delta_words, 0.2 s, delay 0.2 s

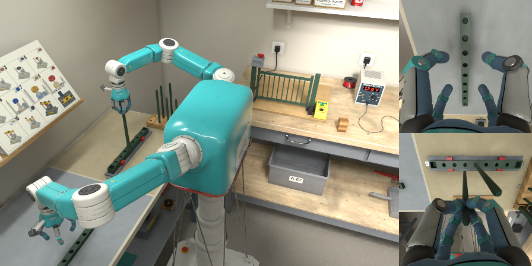R -364 845 1329, 0 100 1, 91 0 41, 6, tips 0 -10 122, 10 0 123, 0 9 123, -9 0 123. L -503 983 753, 1 100 0, -90 1 -44, 68, tips 0 41 123, 41 0 123, 0 -41 123, -41 0 123. Base. Camera 1132, -1 59 81, 100 1 0

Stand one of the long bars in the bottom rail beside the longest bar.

R left 6 down 2 tipaway 0 close 6t500515490i475500482m500476483r526500482 L right 0 open 1t500500499i500500500m500500500r500500500 B500500500
